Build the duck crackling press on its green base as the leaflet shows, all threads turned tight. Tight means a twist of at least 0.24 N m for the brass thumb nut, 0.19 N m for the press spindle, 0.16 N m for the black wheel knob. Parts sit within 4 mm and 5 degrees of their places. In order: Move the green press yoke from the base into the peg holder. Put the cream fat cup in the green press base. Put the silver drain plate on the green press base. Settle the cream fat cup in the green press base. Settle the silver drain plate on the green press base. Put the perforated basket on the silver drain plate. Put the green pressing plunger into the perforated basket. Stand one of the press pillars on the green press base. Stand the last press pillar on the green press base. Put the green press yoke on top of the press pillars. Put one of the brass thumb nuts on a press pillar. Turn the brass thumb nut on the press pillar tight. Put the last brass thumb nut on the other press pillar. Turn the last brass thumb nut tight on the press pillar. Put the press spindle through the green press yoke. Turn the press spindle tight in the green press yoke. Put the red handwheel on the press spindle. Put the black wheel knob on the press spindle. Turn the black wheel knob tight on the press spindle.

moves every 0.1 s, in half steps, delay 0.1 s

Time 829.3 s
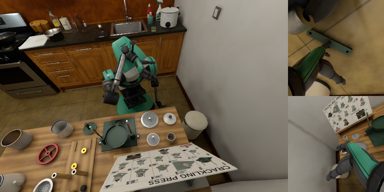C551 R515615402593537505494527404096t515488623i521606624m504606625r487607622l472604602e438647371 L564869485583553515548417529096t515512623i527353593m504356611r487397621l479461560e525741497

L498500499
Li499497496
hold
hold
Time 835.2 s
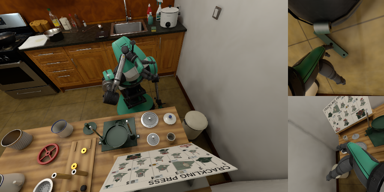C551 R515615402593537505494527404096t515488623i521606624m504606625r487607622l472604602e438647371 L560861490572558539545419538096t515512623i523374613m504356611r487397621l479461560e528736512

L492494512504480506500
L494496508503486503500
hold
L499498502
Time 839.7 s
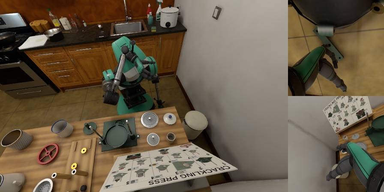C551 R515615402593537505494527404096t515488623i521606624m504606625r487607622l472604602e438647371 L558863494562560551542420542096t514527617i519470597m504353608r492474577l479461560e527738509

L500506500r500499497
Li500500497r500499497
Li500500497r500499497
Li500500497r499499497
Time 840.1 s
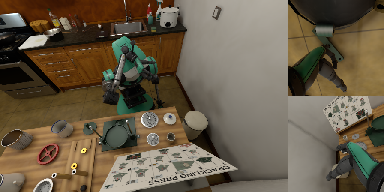C551 R515615402593537505494527404096t515488623i521606624m504606625r487607622l472604602e438647371 L558865494562560551542420543096t514527617i519470592m504353608r492472572l479461560e527738506

Li500500497r499499497
Li500500497r500498498
Li500500497r500498498
Li500500497r500498498
Li500500497r500498497
L498502499i500499497
L499504497i500499497r500498497
L499508497i500499497
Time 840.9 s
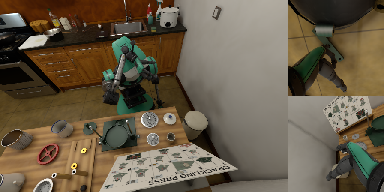C551 R515615402593537505494527404096t515488623i521606624m504606625r487607622l472604602e438647371 L558865494562560551542420543096t514527617i519470585m504353608r491468567l479461560e527738506

L499510497i500499497r499498498
L498510499i500499497
L501510498i500499497r500499499
L500510500i500499497
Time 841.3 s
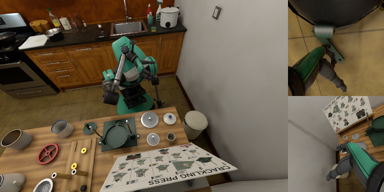C551 R515615402593537505494527404096t515488623i521606624m504606625r487607622l472604602e438647371 L557867493562560551542420543096t514527616i519469581m504354609r490466564l479461560e527739503

L501510498i500499497
L499498502i500499497m498496496
Li500499497m496493493
L502498501i500499497m496491491
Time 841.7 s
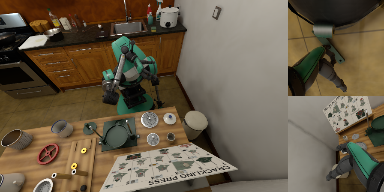C551 R514615402593537505494527404096t515488623i521606624m504606625r487607622l472604602e438648371 L557868493561561550543421544096t514527616i519467577m505356611r491465564l479461559e527740502

Lm498493492
Li501499497m499494493
Li501499498m501495496
L497500497i500498498m502499500
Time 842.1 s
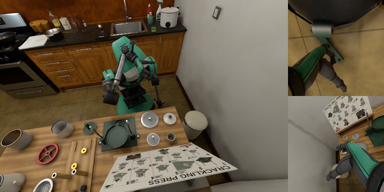C551 R515615402593537505494527404096t515488623i521606624m504606625r487607622l472604602e438647371 L558867494562560551542420542096t514527616i519466574m503352606r491465564l479461559e527740502

Li500498498m503501502
Li500498498m504501501
Li500498497m504500499
Lm503497496
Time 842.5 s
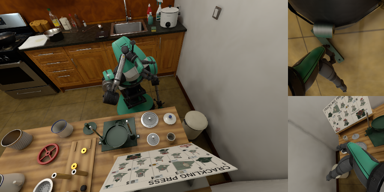C551 R515615402593537505494527404096t515488623i521606624m504606625r487607622l472604602e438647371 L558867493562560551542420543096t514527616i520464571m505352608r491465564l479461559e527740502

Lm500497496
Lm498497496
Lm496498498
L500504500m494499499
L501506503m493500500
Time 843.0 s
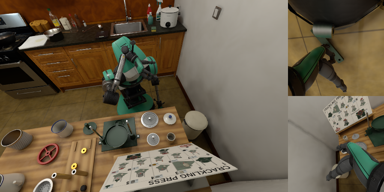C551 R515615402593537505494527404096t515488623i521606624m504606625r487607622l472604602e438647371 L557867494562560551542420543096t514527616i520462568m506353607r491465564l479461559e527740502

L500500500
L503498499m497499499
hold
hold
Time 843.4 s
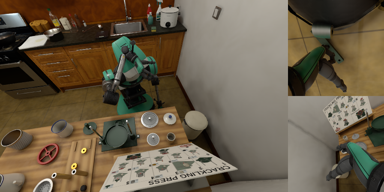C551 R515616402593537505494527404096t515488623i521606624m504606625r487607622l472604602e438648371 L557868494562561550543421543096t514527616i520462568m500353608r491465564l479461559e527740502

hold
Lm499500500
Lm498500500
hold
Lm497500500
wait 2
Lm496494494
Lm496492491
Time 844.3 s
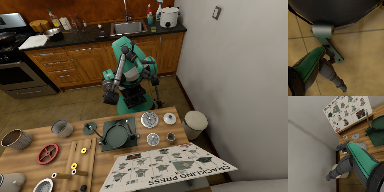C551 R515615402593537505494527404096t515488623i521606624m504606625r487607622l472604602e438647371 L557867494562560551543420542096t514527616i520462568m500353608r491465564l479461559e527740502

Lm497492491
Lm500492491
Lm502493491
Lm504495493
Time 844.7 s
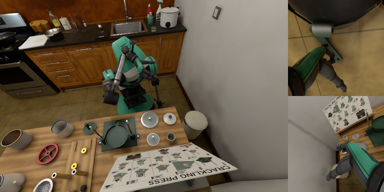C551 R515615402593537505494527404096t515488623i521606624m504606625r487607622l472604602e438647371 L558867494562559551542420542096t514527616i520462568m499346601r491465564l479461559e527740502

Lm505497496
Lm505501500
Lm504504505
Lm501507508
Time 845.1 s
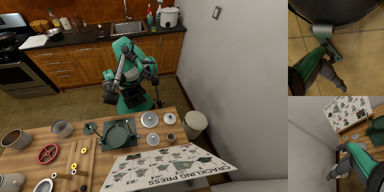C551 R515615402593537505494527404096t515488623i521606624m504606625r487607622l472604602e438647371 L558867493562560551542420543096t514527616i520462568m504345599r491465564l479461559e527740502

Lm498503504
Lm497500500
Lm496498498
L503500503499500502500m495498498
L506502505496500505500m498499499
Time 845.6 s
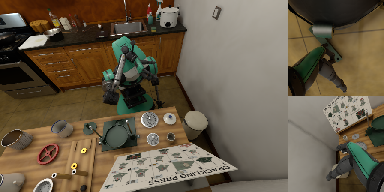C551 R515615402593537505494527404096t515488623i521606624m504606625r487607622l472604602e438647371 L557867493562560551542420543096t514527616i520462568m502348603r491465564l479461559e527740502

L506504505496500505500m502500500
L506504505496500505500m504500501
L506504505496500505500m505501501
L506504505496500505500m503501501
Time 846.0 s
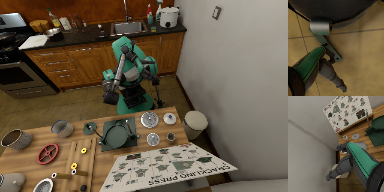C551 R515615402593537505494527404096t515488623i521606624m504606625r487607622l472604602e438647371 L559868494560563549545423545096t514527616i520462568m502346601r491465564l479461559e528739502

L505506504m503499498
L503506503m502501500
L500508500m501503503
L498508499m500505506
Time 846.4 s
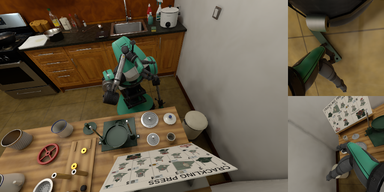C551 R515615402593537505494527404096t515488623i521606624m504606625r487607622l472604602e438647371 L560870495559565548546424546096t514527616i520462568m505345599r491465564l479461559e529739501

Lm498504505
Lm497503505
hold
Lm497504505
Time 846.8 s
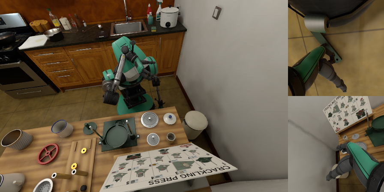C551 R515615402593537505494527404096t515488623i521606624m504606625r487607622l472604602e438647371 L559871495559566548547425546096t514527616i520462568m503346602r491465564l479461559e529740499

Lm499501501
Lm500497496
Lm502497496
L502500501m503494492
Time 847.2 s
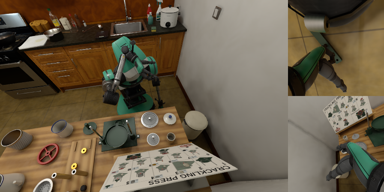C551 R515615402593537505494527404096t515488623i521606624m504606625r487607622l472604602e438647371 L559871495559566548547425546096t514527616i520462568m502347603r491465564l479461559e529740499

L501502498m504494492
L498504499m504494492
L496504498m503495492
L496504498m501495492
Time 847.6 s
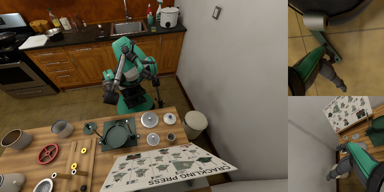C551 R515615402593537505494527404096t515488623i521606624m504606625r487607622l472604602e438647371 L560871495559565548546424546096t514527616i520462568m505342597r491465564l479461559e529740497

Lm500495492
Lm498496493
Lm496498497
Lm495501501
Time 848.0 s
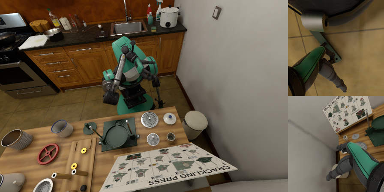C551 R515615402593537505494527404096t515488623i521606624m504606625r487607622l472604602e438647371 L559872495559565548546424546096t514527616i520462568m505339592r491465564l479461559e529741496

Lm495502503
Lm497506508
Lm502511514
Lm504515517
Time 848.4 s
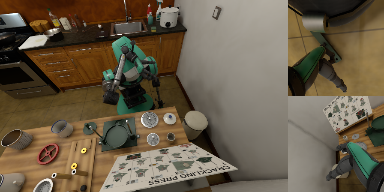C551 R515615402593537505494527404096t515488623i521606624m504606625r487607622l472604602e438647371 L559872495559565548546424546096t514527616i520462568m500341595r491465564l479461559e529741496

Lm507516516
Lm508517515
Lm506518514
Lm502517511
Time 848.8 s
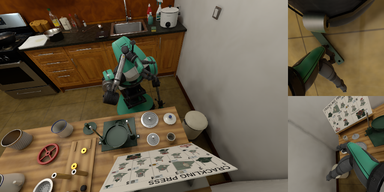C551 R515615402593537505494527404096t515488623i521606624m504606625r487607622l472604602e438647371 L559872494559565548547425546096t514527616i520462568m507356612r491465564l479461559e529740496

Lm499512508
Lm498507504
hold
hold
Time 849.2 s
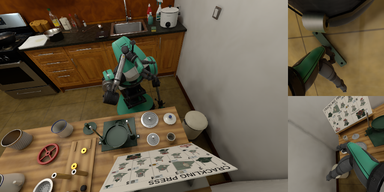C551 R515615402593537505494527404096t515488623i521606624m504606625r487607622l472604602e438647371 L559872495559565548547425546096t514527616i520462568m508368621r491465564l479461559e529740496

hold
L499498497503500497500
L497498497504500495500
L497498497505500494500
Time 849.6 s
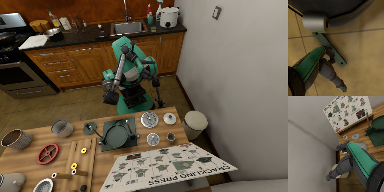C551 R515615402593537505494527404096t515488623i521606624m504606625r487607622l472604602e438647371 L559871494559564548546424545096t514527616i520462568m508369621r491465564l479461559e529741496

L497498497505500494500
L497500497508500492500
L497500497508500492500
hold
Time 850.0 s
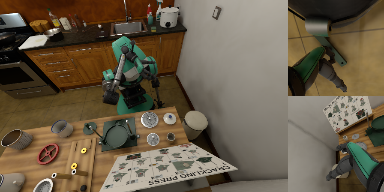C551 R514615402593537505494527404096t515488623i521606624m504606625r487607622l472604602e438647371 L558871494562561550544421543095t514527616i520462568m509372623r491465564l479461559e527741494

hold
hold
L502500501504498495500
hold
hold
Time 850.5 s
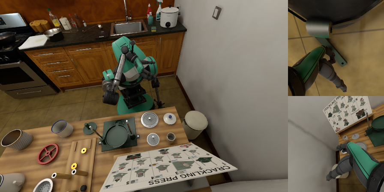C551 R514615402593537505494527404096t515488623i521606624m504606625r487607622l472604602e438648371 L558871493562561550543421543094t514527616i520462568m509373624r491465564l479461559e527741493

hold
Lm496508503
Lm496509503
hold
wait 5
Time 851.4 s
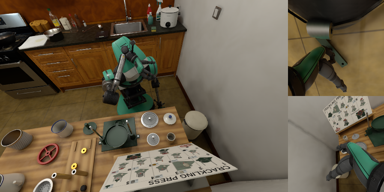C551 R514615402593537505494527404096t515488623i521606624m504606625r487607622l472604602e438647371 L557871493561561550544421543093t514527616i520462568m508376625r491465564l479461559e527741493

hold
L506496505
hold
L505494504
L504492502
L504492502
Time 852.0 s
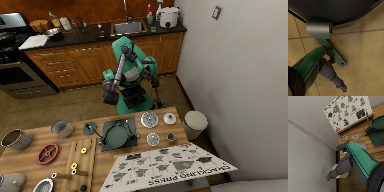C551 R515615402593537505494527404096t515488623i521606624m504606625r487607622l472604602e438647371 L558871493562560550543420543093t514527616i520462568m507375624r491465564l479461559e527741494

L503492503m498506502
L501492503m498506502
L499492502m498506502
L500494500m498506502
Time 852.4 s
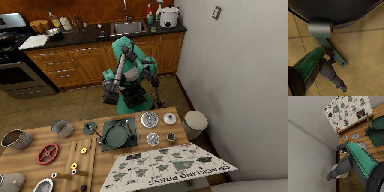C551 R515615402593537505494527404096t515488623i521606624m504606625r487607622l472604602e438647371 L558869494562559551542419542091t514527616i520462568m504380626r491465564l479461559e527741497

L500494500m498504501
L500492500m499504501
L500492500m499503500
L500496500
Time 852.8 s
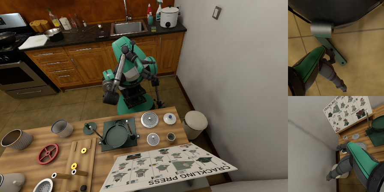C551 R515615402593537505494527404096t515488623i521606624m504606625r487607622l472604602e438647371 L558868494563558552541419541088t514527616i520462568m502386627r491465564l479461559e527740500

hold
hold
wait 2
L500488500
L500478500
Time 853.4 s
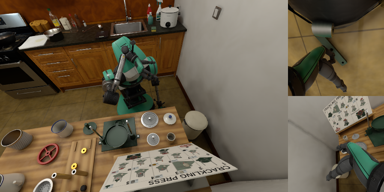C551 R515615402593537505494527404096t515488623i521606624m504606625r487607622l472604602e438647371 L558868494563558552541419542087t514527616i520462568m501388627r491465564l479461559e527740500

L498470499499506502500
L497470497497514501500
L492478492496526500500
L492488488493536501500
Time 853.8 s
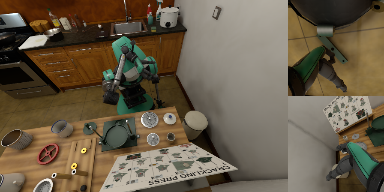C551 R515615402593537505494527404096t515488623i521606624m504606625r487607622l472604602e438647371 L558862493564559548544420540087t514527616i520462568m501388627r491465564l479461559e528737510

L492494488495536502500
L494496489495532502500
L495496491495524502500
L498498495497516501500
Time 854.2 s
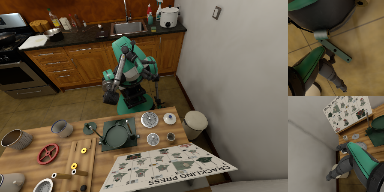C551 R515615402593537505494527404096t515488623i521606624m504606625r487607622l472604602e438647371 L557861490573562529554422532087t514527616i520462568m501388627r491465564l479461559e529735515

L497500497
L500500500500502500500
hold
hold
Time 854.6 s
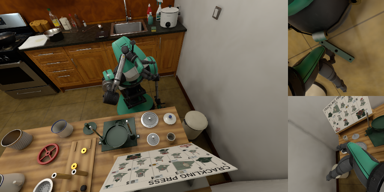C551 R515615402593537505494527404096t515488623i521606624m504606625r487607622l472604602e438647371 L556860489575562523556422529087t514527616i520462568m501388627r491465564l479461559e530734516

Li501500504
Lt500503498i501492527m500497498r499500504l500500501
Lt501506495i502455548m501490492r498491529l500500515
Lt502508492i502418536m502486487r495456551l497480540
Lt499506493i502419510m502487486r498420540l492438539
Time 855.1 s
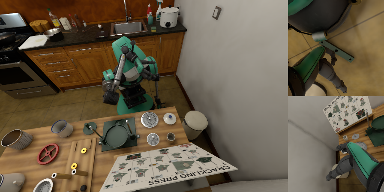C551 R515615402593537505494527404096t515488623i521606624m504606625r487607622l472604602e438647371 L556860489575563523556422529096t514530614i521454598m502385625r490466572l479462563e530734516

Lt498503495i498454493m502493491r499415511l489417508
Lt500501497i499481491m501494493l492439489
Ll499473484
Lr500493495l501493493
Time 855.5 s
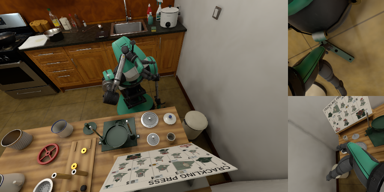C551 R515615402593537505494527404096t515488623i521606624m504606625r487607622l472604602e438647371 L556860489575563523556422529096t514536607i522375610m504372611r488377609l469384593e530734516

Ll501495494 B502496500
B506485500
B512470500
B516458500
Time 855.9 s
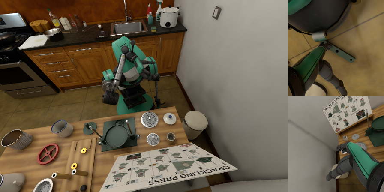C551 R514615401593537505494527404096t515488623i521606624m504606625r487607622l472604602e436647369 L555861487574563523556423529096t515536606i522370607m504370608r488370604l470376585e528734514

B518454500
B517458500
B513470500
B506485500
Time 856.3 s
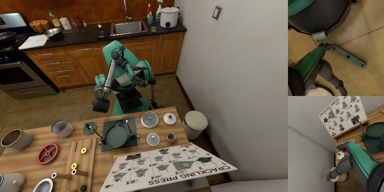C551 R499615385593536505494528404096t515488623i521606624m504606625r487607622l472604602e424647355 L542860473575562523556422529096t515536606i522370607m504370608r488370604l469375583e515734500

hold
hold
hold
hold
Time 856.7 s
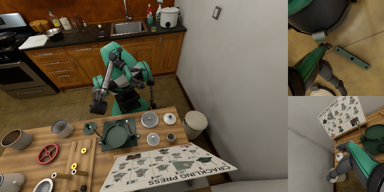C551 R498615383593537505495527404096t515488623i521606624m504606625r487607622l472604602e421647352 L539860470575563523556422529096t515536606i522370607m504369608r488370604l469375583e513734497

hold
hold
hold
hold
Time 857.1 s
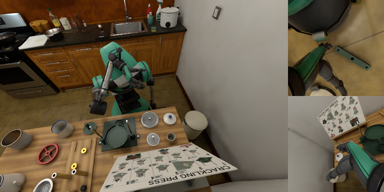C551 R497615383593537505494527404096t515488623i521606624m504606625r487607622l472604602e421647352 L539860470575563523556422529096t515536606i522370607m504369608r488370604l469375583e512734497

hold
L496506498
L495512498
L495520496
L497526497
